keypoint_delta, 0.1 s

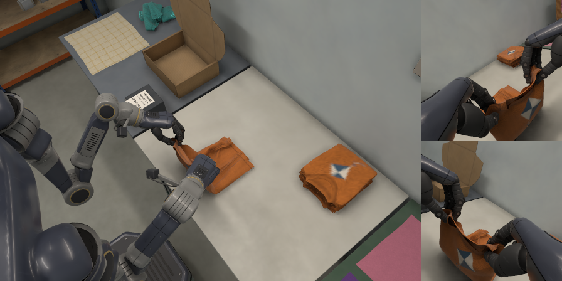R -113 883 473, -15 92 36, 54 -23 81, 0, tips 18 46 121, 22 60 127, 4 55 124, -13 49 122, -28 51 109. L -188 880 572, 31 92 -24, -93 24 -29, 0, tips 16 -44 122, 21 -58 125, 5 -57 124, -13 -54 122, -28 -56 110. Base. Camera 1046, -7 83 55, 100 8 0

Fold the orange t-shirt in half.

R518500512489500494490503494t504535477i497469486m501489494r500500500l500500500 L519500513488501492489503492t501486494i500510496m500503499r500500500l500500500 B500500500
